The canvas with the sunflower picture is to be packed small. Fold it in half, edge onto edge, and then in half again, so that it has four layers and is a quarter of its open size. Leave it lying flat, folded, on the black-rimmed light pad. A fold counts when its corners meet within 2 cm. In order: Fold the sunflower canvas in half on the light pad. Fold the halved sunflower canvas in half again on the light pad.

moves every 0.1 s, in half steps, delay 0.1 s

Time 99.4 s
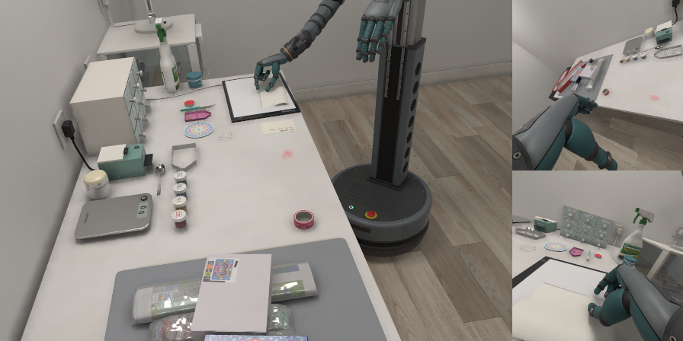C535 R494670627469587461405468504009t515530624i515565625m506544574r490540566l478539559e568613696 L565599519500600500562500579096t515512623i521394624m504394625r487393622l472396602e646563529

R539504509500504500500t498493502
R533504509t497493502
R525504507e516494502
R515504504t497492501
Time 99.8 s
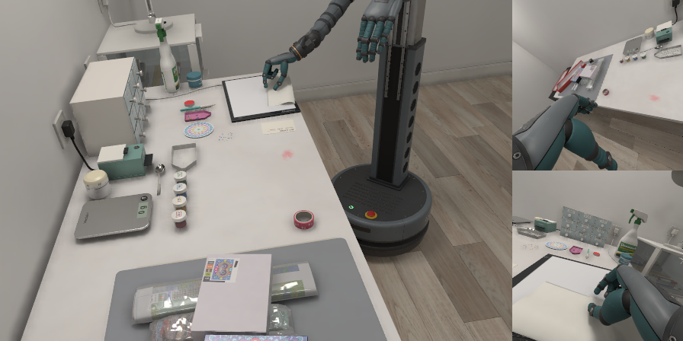C535 R501669629467586462406467506009t515530624i515565625m506544574r490540566l478539559e578612695 L565599519500600500562500579096t515512623i521394624m504394625r487393622l472396602e646563529

R508506502501500498500
hold
Rt497491501
hold
R506504502500496500500
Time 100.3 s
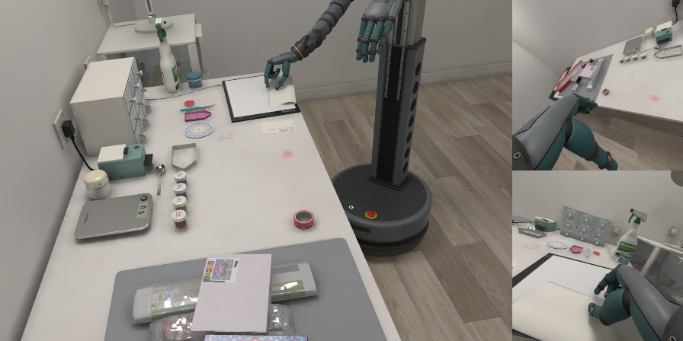C535 R502669629468587462406468506008t515531624i515565625m506544574r490540566l478539559e578611696 L565599519500600500562500579096t515512623i521394624m504394625r487393622l472396602e646563529

R510504503500492500500t497490501
R510506503500490500500
R510506501501490498500
R512506501501490498500
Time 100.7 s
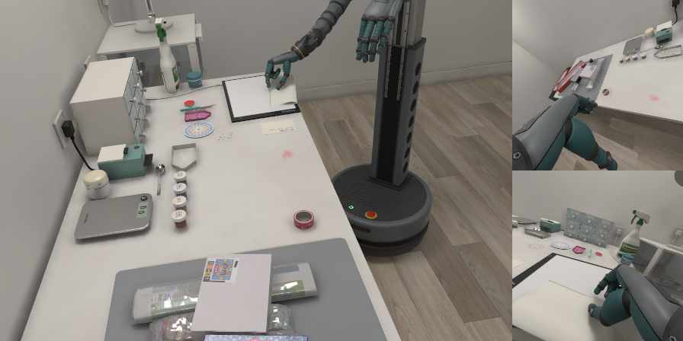C535 R503669629469586460406467502009t515530624i515565625m506544574r490540566l478539559e578610697 L565599519500600500562500579096t515512623i521394624m504394625r487393622l472396602e646563529

R512506501500490500500t498490502
hold
R506506502501498498500
R504506501
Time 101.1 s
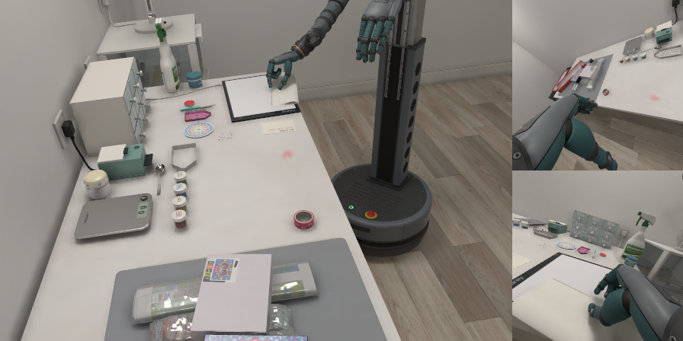C535 R505669629472586458406467496009t515530624i515565625m506544574r490540566l478539559e578609699 L565599519500600500562500579096t515512623i521394624m504394625r487393622l472396602e646563529

hold
Rt498489502
R504502501
R504498501t498489501
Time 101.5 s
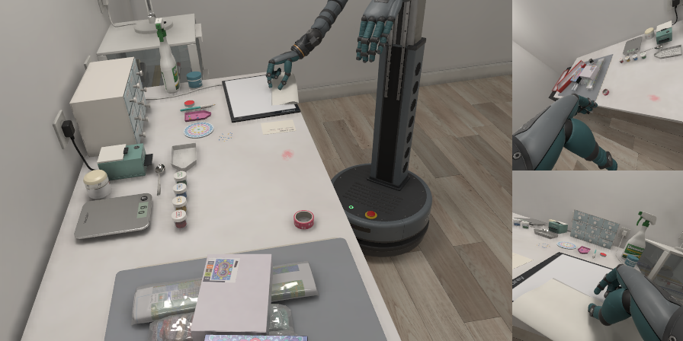C535 R505669629472587458405468496010t515529625i515565625m506544574r490540566l478539559e577608699 L565599519500600500562500579096t515512623i521394624m504394625r487393622l472396602e646563529

R503490503
R503486503t499493500
R502488501t501502500
Rt502508499
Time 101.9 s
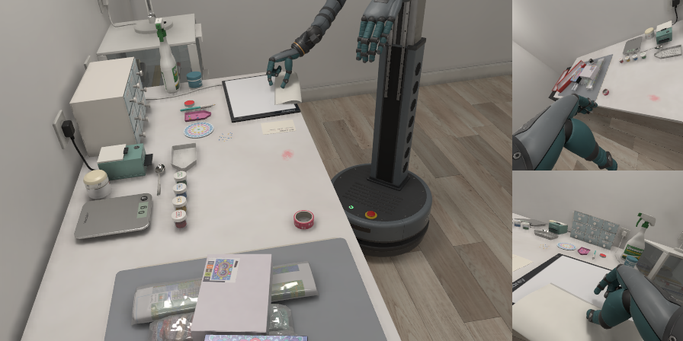C535 R505667629473587459405468495019t513520625i515565625m506544574r490540566l478539559e576607701 L565599519500600500562500579096t515512623i521394624m504394625r487393622l472396602e646563529

Rt502508499
Rt501506499
hold
hold
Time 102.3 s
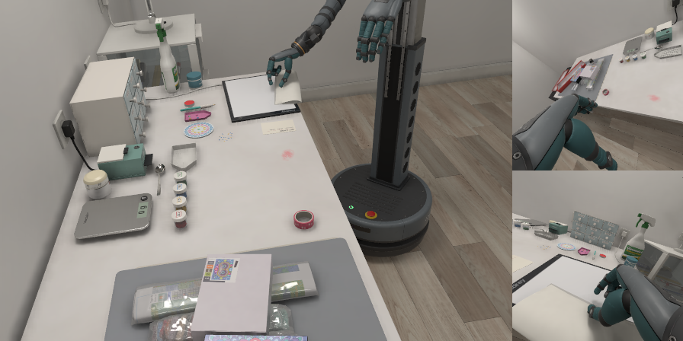C535 R505667629473587459405468495011t515528624i515565625m506544574r490540566l478539559e576607701 L565599519500600500562500579096t515512623i521394624m504394625r487393622l472396602e646563529

hold
R502498501
hold
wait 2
R498508499
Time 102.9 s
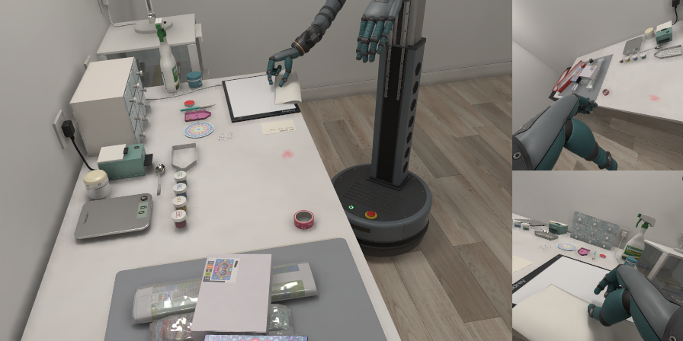C535 R505666629473587459405468496010t515529624i515565625m506544574r490540566l478539559e576607701 L565599519500600500562500579096t515512623i521394624m504394625r487393622l472396602e646563529

R496514499
R496516499
R496514499
R492508498
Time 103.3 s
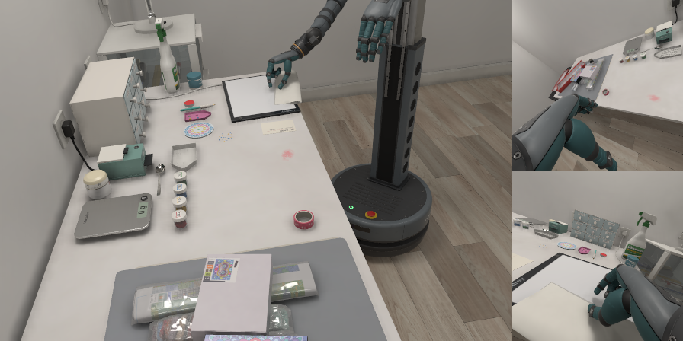C535 R505669628473587458405468496010t515529624i515565625m506544574r490540566l478539559e576608700 L565599519500600500562500579096t515512623i521394624m504394625r487393622l472396602e646563529

R489504495
R482504491
R478504488
R480504488t499498501
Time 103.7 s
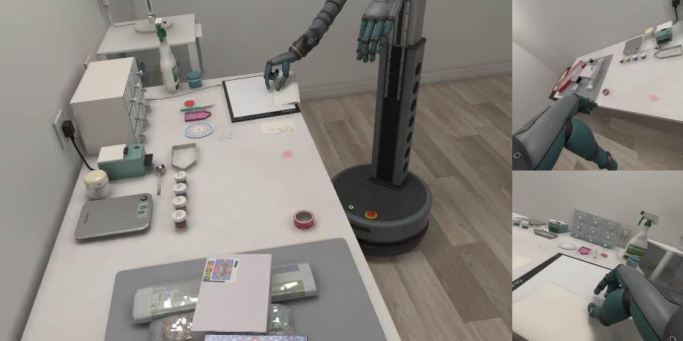C535 R502670627473587458405468496009t516530624i515565625m506544574r490540566l478539559e574610699 L565599519500600500562500579096t515512623i521394624m504394625r487393622l472396602e646563529

R486504492e478506496
R492502498t498497501
hold
R499504502t498497500
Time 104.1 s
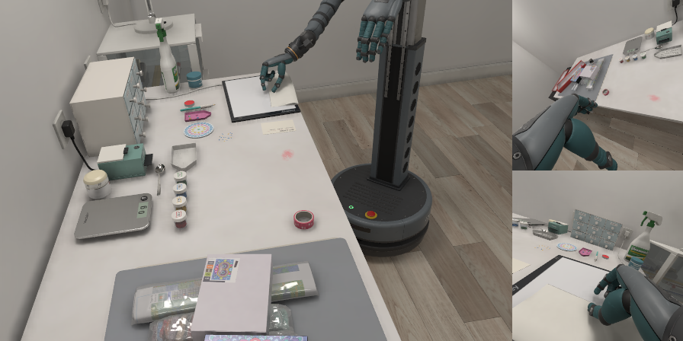C535 R499669624473587458405468495009t516530624i515565625m506544574r490540566l478539559e569611698 L565599519500600500562500579096t515512623i521394624m504394625r487393622l472396602e646563529

hold
Rt498497500
R499500502
R499496502
R502488501
R504480501t499496501i500502500
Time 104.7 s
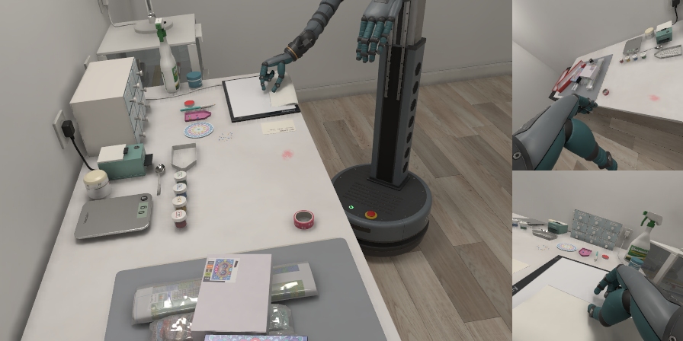C535 R499669624473587458405468496011t515528624i515565625m506544574r490540566l478539559e569611698 L565599519500600500562500579096t515512623i521394624m504394625r487393622l472396602e646563529

R501474502t501498500
R501472502502500501500i500503500
R515482504511500497500t501495500i500508500
R529494506521500491500t500489500i499513500
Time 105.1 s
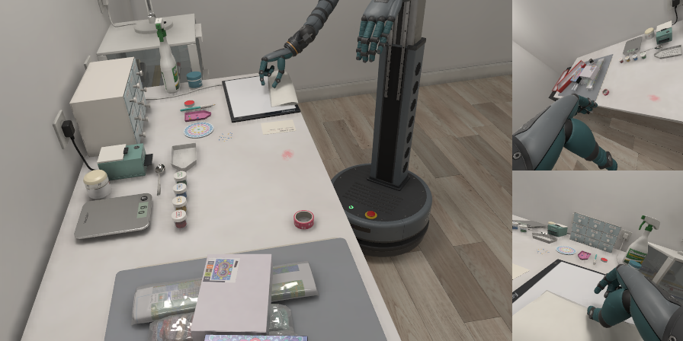C535 R499664625473587459405468495014t515525625i515566625m506544574r490540566l478539559e568609701 L565599519500600500562500579096t515512623i521394624m504394625r487393622l472396602e646563529

R533498507524502490500t500484500i499516500
R535498508524502488500i499512500e481498503
R535498508526500489500i500507500e480502498
R533500509524500488500e487506494
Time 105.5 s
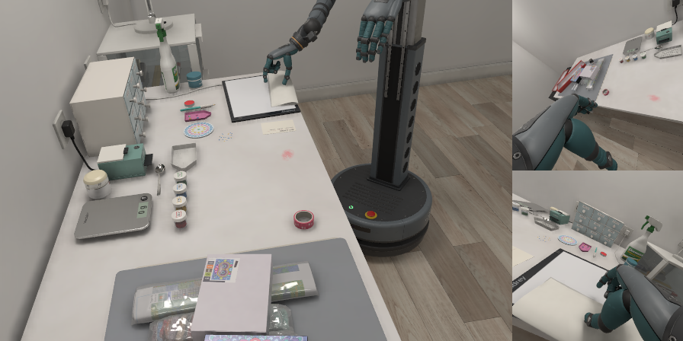C535 R506663627479595475403476492037t515511625i514583626m506544574r490540566l478539559e564607702 L565599519500600500562500579096t515512623i521394624m504394625r487393622l472396602e646563529

R525502507516496488500
R517504507506490487500
R515506506502490486500
R515506506502490486500
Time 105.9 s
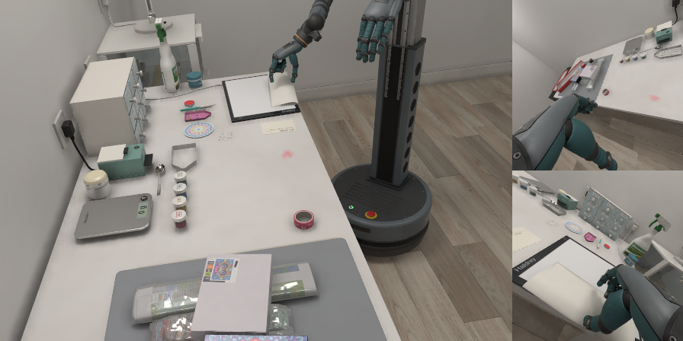C535 R512664629489598487402487486040t515509625i515585626m506544574r490540566l478539559e561607703 L565599519500600500562500579096t515512623i521394624m504394625r487393622l472396602e646563529

R515504506501490488500
R513504506501490488500
R510502503500494492500
R504500501
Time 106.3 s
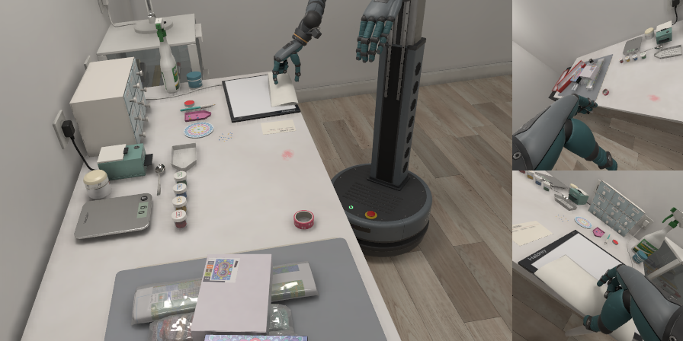C535 R515665630499599488403497478040t515509625i515585626m506544574r490540566l478539559e556603706 L565599519500600500562500579096t515512623i521394624m504394625r487393622l472396602e646563529

hold
hold
R501514502499500502500
R502526501501500504500
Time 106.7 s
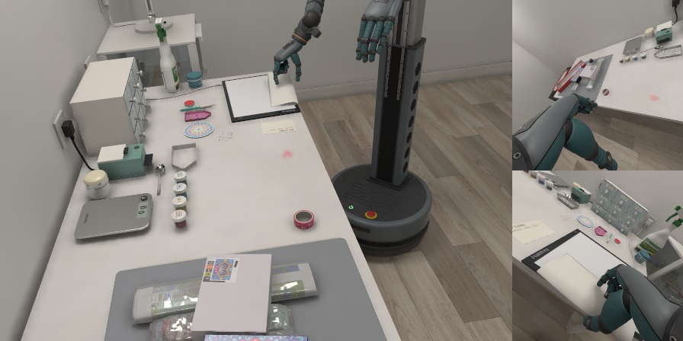C535 R516666630501599488403498477040t515509625i515585626m506544574r490540566l478539559e556602706 L565599519500600500562500579096t515512623i521394624m504394625r487393622l472396602e646563529

R504530501500502508500
R506528502498500514500
R510520503498500520500
R515514504499500525500e553510488
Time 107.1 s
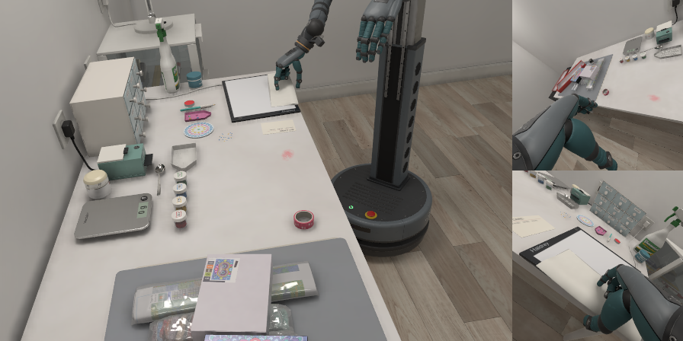C535 R516672630492599487403489478040t515509625i515585626m506544574r490540566l478539559e561605704 L565599519500600500562500579096t515512623i521394624m504394625r487393622l472396602e646563529

R519512505499500527500e558508487
R520510503497500526500
R517508505498498520500i500498500
R513506504500496515500
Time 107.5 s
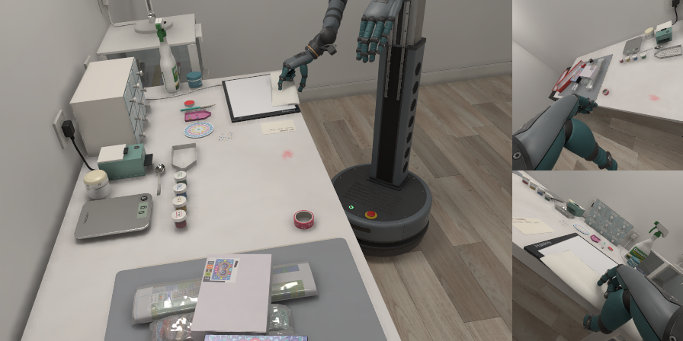C535 R519674631473595486407471478041t515509625i515587626m506544574r490540566l478539559e574607701 L565599519500600500562500579096t515512623i521394624m504394625r487393622l472396602e646563529

R508504502500498508500i500497500
Ri501498500
hold
Ri501498500
hold
Ri500498500
Rt500501500i500497500
R500500500500504500500t500503500i500495500
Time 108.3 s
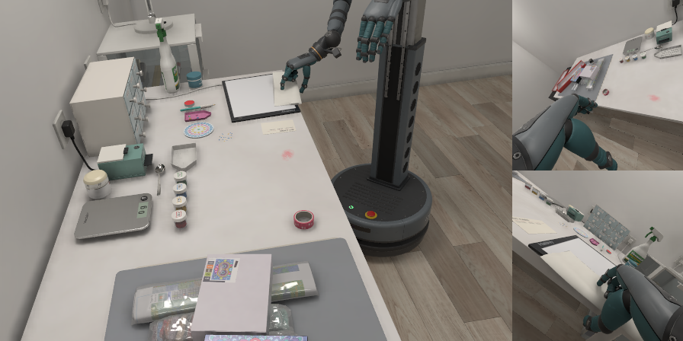C535 R520674631468594485409466477041t515508625i515586625m506544574r490540566l478539559e578607700 L565599519500600500562500579096t515512623i521394624m504394625r487393622l472396602e646563529

R499500498500508500500t500501500i500497500
R496500499
R496500501499500502500t500505500i500494500m500500499r500500499l501500499
R494500500500498506500t500504500i500495500m499500500r499500500l501500500
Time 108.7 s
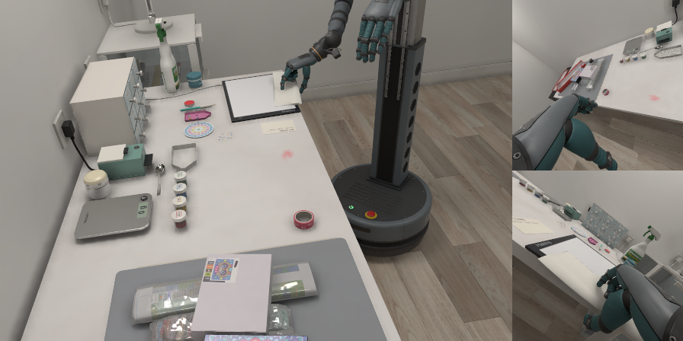C535 R520674630468594487408466480038t515510625i515583625m506544574r490540566l478539559e579608699 L565599519500600500562500579096t515512623i521394624m504394625r487393622l472396602e646563529

R494502500502496509500i500495500m500500501
R496502501502496509500t500503500i500496500m500500501r500500501
R498502501500496506500t500503500i500495500
R498500501t500504500
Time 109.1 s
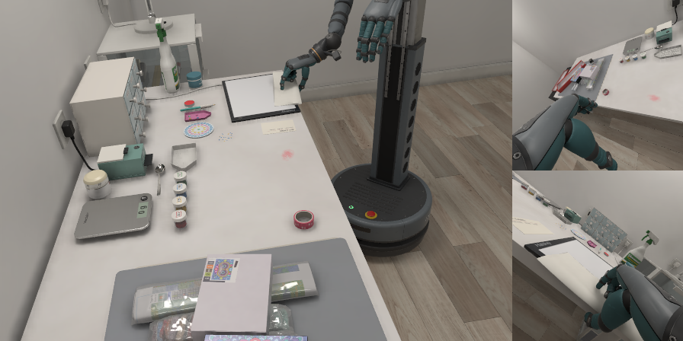C535 R518674630463592486411460477031t515514625i515578625m506544575r490540566l479539559e579609698 L565599519500600500562500579096t515512623i521394624m504394625r487393622l472396602e646563529

R495500503501498498500t500504500i500496500
R495498503503498490500t501500500i500499500
R497496503500498485500t500505499i500495499m500500499r500500499
R505496505494504498500t501509499i501490499m500500497r500500497l500500498
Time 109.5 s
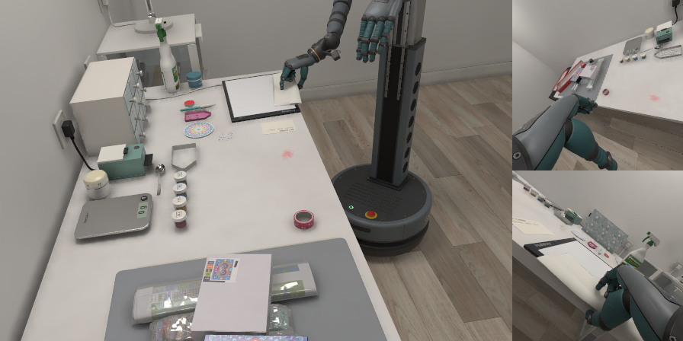C535 R517674630464592486411462475026t515518625i515575625m506544575r490540566l479539559e578608699 L565599519500600500562500579096t515512623i521394624m504394625r487393622l472396602e646563529

R512496508489508518500t500512498i501488498e530500490
R517496507486510527500t501510498i501490498m500500497r500500497l501500497e527504487
R515498506486510529500t500508499i500492499m500500497r500500497e508508488
R509498505484508529500i500494499m500500497r500500497l501501497e488514490
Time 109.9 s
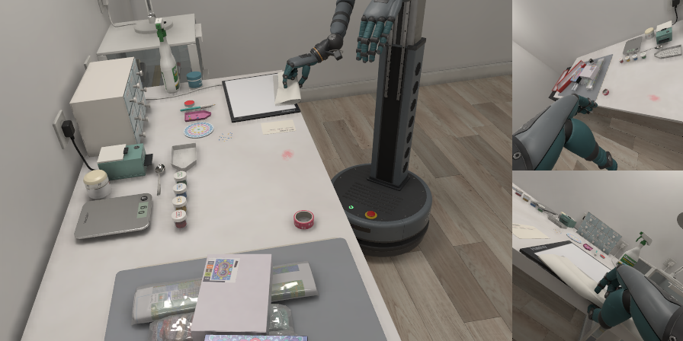C535 R519673631456588482413453482011t516528623i516564624m506543571r490540563l479539557e582608699 L565599519500600500562500579096t515512623i521394624m504394625r487393622l472396602e646563529

R507498504482508528500t500504500m500500497r500500497e487516488
R507498506482508528500t500504499i500496499m500500497r500500497l500500498
R507498504482506528500t500501500i500499500m500500497r500500497l500500498
R509500505482504528500t500499501i500501501m500500497r500501498e486524477
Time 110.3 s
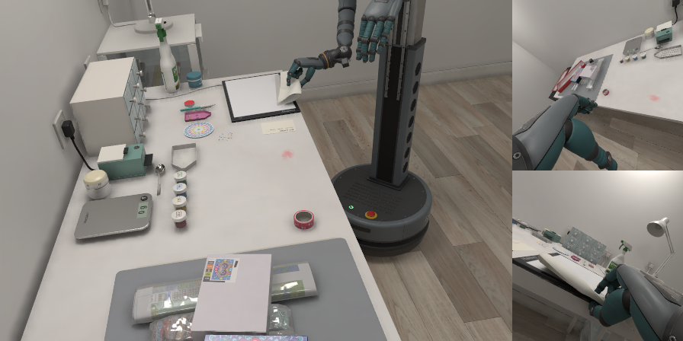C535 R520672632437573475425434495003t516533623i516560623m506544567r490540560l479540554e580611696 L565599519500600500562500579096t515512623i521394624m504394625r487393622l472396602e646563529

R509500507482504526500t500497501i500502501m500501499l500501499e478526475
R507500506482502526500m500500501r499502501l500501501e479526471
R505500505485502525500i500501501m500500502r499501501l500500501e482524468
R505500504489502516500t499499501i499502501m500499503r500500502l500500502
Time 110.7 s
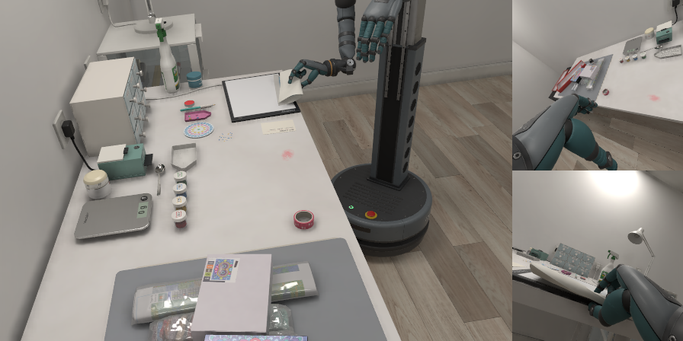C535 R521671633423554467441420507006t516531623i516561624m506544565r490541558l479541553e576616690 L565599519500600500562500579096t515512623i521394624m504394625r487393622l472396602e646563529

R506502502t499500501i499502501m500500508r500499507l500498506
Rt500502500i499500500
R504502501t501507499i501494499m500501503r500500503l501499503e491502502
R504502501t501511497i502490497m500500497r500500497l501501498
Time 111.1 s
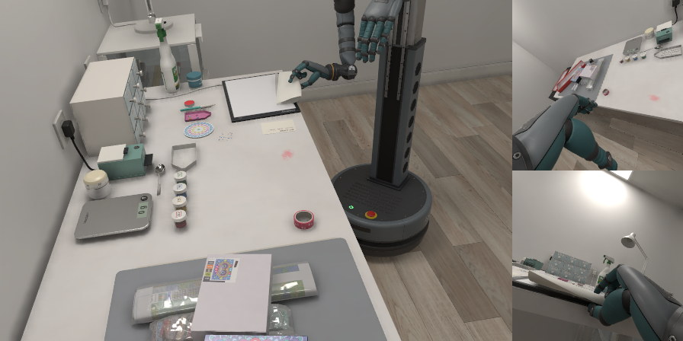C535 R522671633419547466447416511008t515530624i515563625m506543573r490540564l478539558e575618687 L565599519500600500562500579096t515512623i521394624m504394625r487393622l472396602e646563529

R502502501t500506498i501494498r500500497
Rt500507498i501493498m500500497r500500497l501500497
R502502501i500496499m500500497r500500497l500500498
Rm500500497l500500498
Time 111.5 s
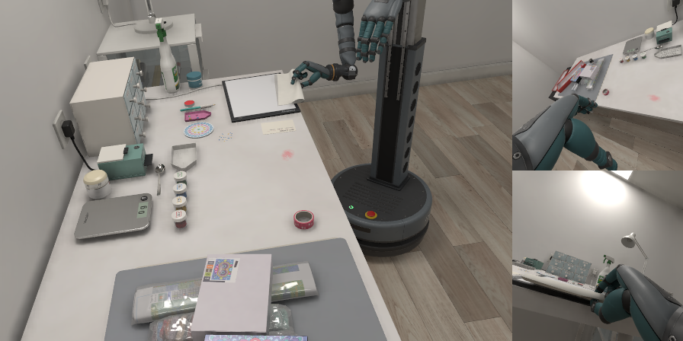C535 R523671633419547466447416511000t516539622i517555623m507543570r490540562l479540556e574619687 L565599519500600500562500579096t515512623i521394624m504394625r487393622l472396602e646563529

Rt500504499i500496499m500500497r500500497l500500498
Rm500500497r500501497l500501498
R499492502m500500497l500501498
R498486501t501505499i501495499l500501498
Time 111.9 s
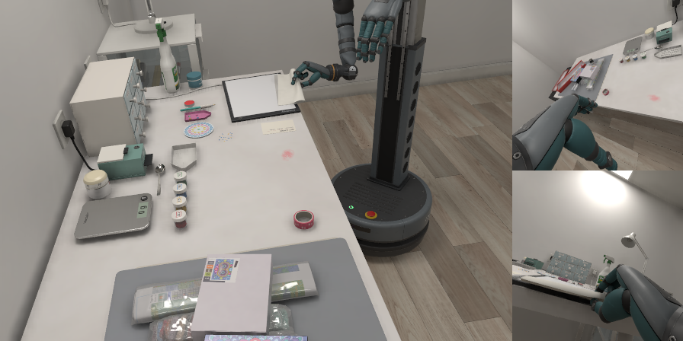C535 R523672632419547466447416511000t516540622i517554623m507544566r490540559l479540554e574619686 L565599519500600500562500579096t515512623i521394624m504394625r487393622l472396602e646563529

R489486501m500501498r499501499
R479490500l500501499
R470496502t500507498i501494498r500501499l500501499
R466498501r500501499
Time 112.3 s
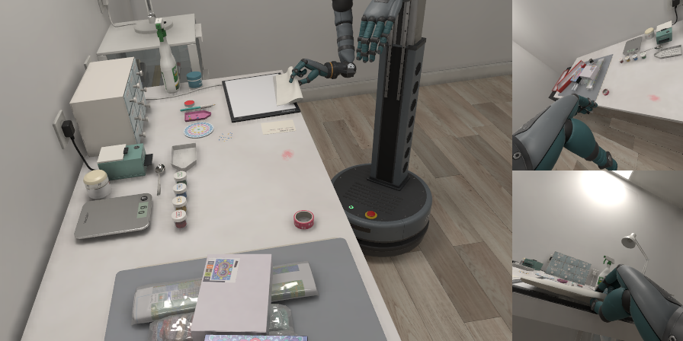C535 R520669632419547466446416511000t516539623i517554624m507545563r490542557l478541552e573618689 L565599519500600500562500579096t515512623i521394624m504394625r487393622l472396602e646563529

R469500500
R477502502r500501499
R487502503i501493498
hold
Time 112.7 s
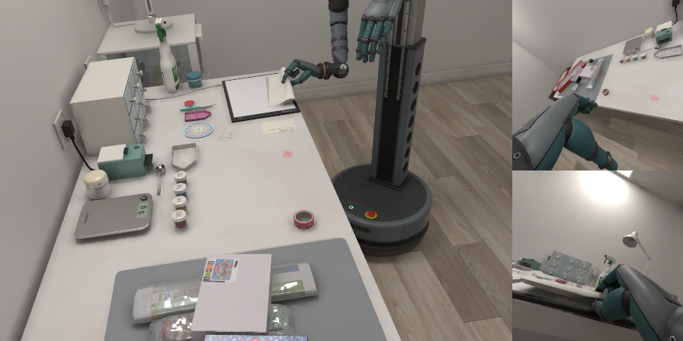C535 R514669632419547466446416511000t516540623i517554624m507545563r490542556l478542551e570618689 L565599519500600500562500579096t515512623i521394624m504394625r487393622l472396602e646563529

hold
Rt500508498
R502500501502498501500
R502500501512492508500i501493497
R499502502523486515500t500509497i501492497
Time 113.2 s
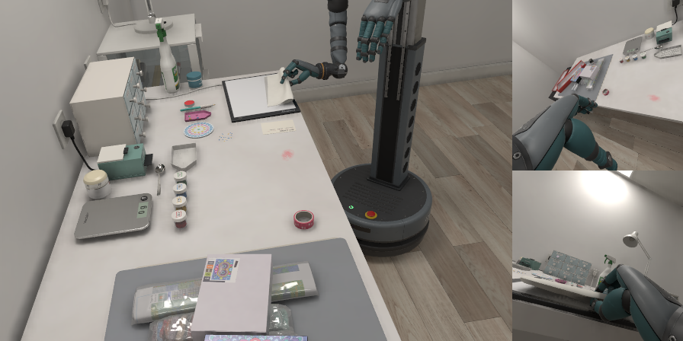C535 R513669632419547466447416510000t516540623i517554624m507545563r490543556l478542551e569618689 L565599519500600500562500579096t515512623i521394624m504394625r487393622l472396602e646563529

R499502504528486518500
R499500502528486520500
R500500500528484520500
R501502502530484519500
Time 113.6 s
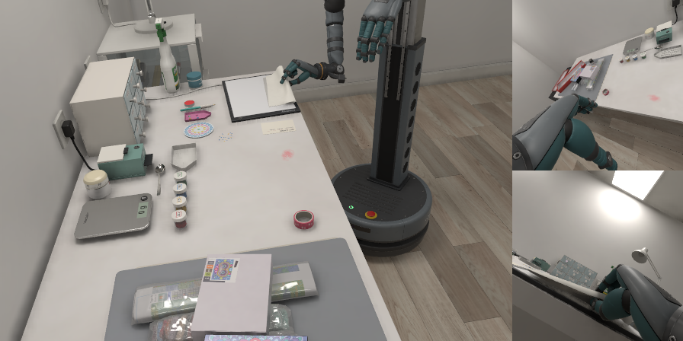C535 R513669632416543466458410488000t515540623i516555624m507545563r490543556l478542551e566618690 L565599519500600500562500579096t515512623i521394624m504394625r487393622l472396602e646563529

R501502502530486519500
R502502501528488518500
R500500500528488520500
R499502502528488520500
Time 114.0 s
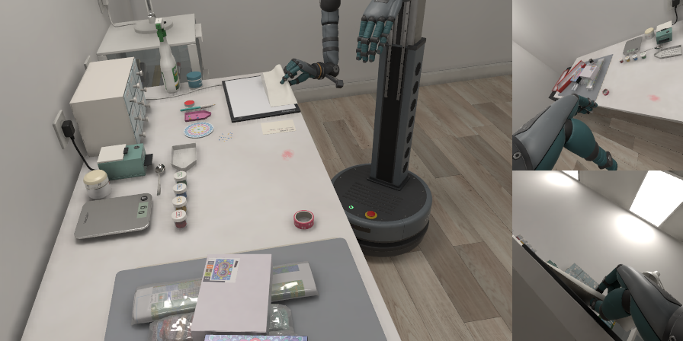C535 R513669632414538466475410464000t515540623i516555624m507545563r490543556l478542551e562617691 L565599519500600500562500579096t515512623i521394624m504394625r487393622l472396602e646563529

R500502500530490521500
R501502498530490521500
R500502500530492519500
R500502500530494519500
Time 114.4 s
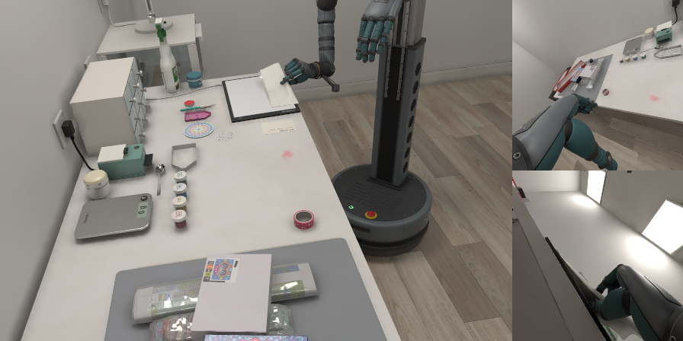C535 R512669632411531466493418443000t516540623i516555624m507545563r490543556l478542551e559616693 L565599519500600500562500579096t515512623i521394624m504394625r487393622l472396602e646563529

R501500498532494519500e499490512
R501500498533494517500
R502500499533494517500
R501500498533494515500
